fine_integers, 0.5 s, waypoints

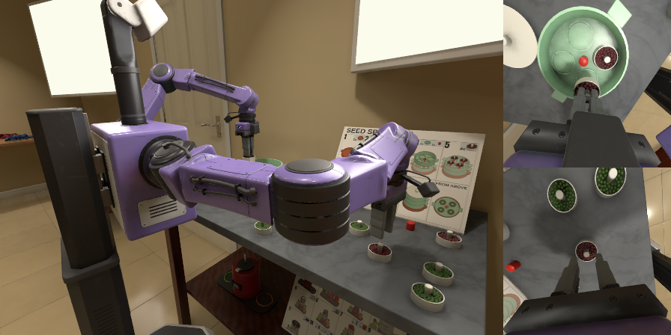R 454 -486 77, 0 0 -100, -100 3 0, 32. L 468 57 181, 0 0 -100, -97 -25 0, 11. Base. Camera -106 -715 396, 58 76 -28, 79 -61 -4
45408,-48565,7748,21866,-22555,1,3227,46772,5708,18104,-24833,19215,24,1147,0,0,0

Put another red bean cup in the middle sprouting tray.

45472,-48721,5929,21855,-22559,25,3227,46789,5743,16192,-24828,19221,22,0,1,0,-3
